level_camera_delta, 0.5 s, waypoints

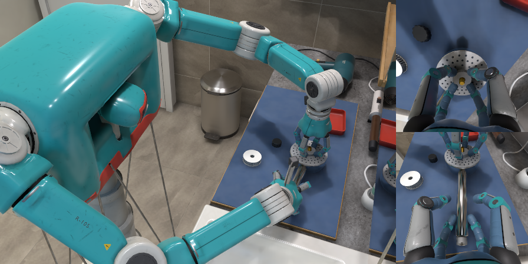R 217 783 660, 36 64 68, 41 55 -73, 46, tips 0 -36 123, 35 0 123, 0 24 125, -24 0 125. L 296 771 803, 1 100 0, 69 0 72, 29, tips 0 22 122, 21 0 122, 0 -20 122, -21 0 122. Base. Camera 832, -1 66 75, 100 2 0

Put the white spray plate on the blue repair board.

R500500500500500500485t500500500i500500501m500492497r508500497 L494463515500500500485t500488494i484501493m500514494r516500492
